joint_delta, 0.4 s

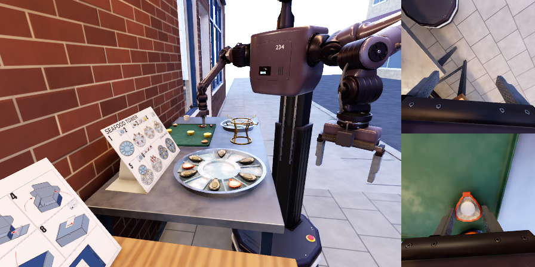R joints 80 126 -132 85 -40 10 -90, 4 -647 27, 0 0 -100, -63 -78 0, 50. L joints -29 111 12 117 -65 8 126, 380 389 197, 0 0 -100, 0 100 0, 110. Torso joints 786. Base. Camera 974 535 482, -59 -74 -33, -77 63 -5

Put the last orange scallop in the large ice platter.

R456523558533477504503494 B500500500
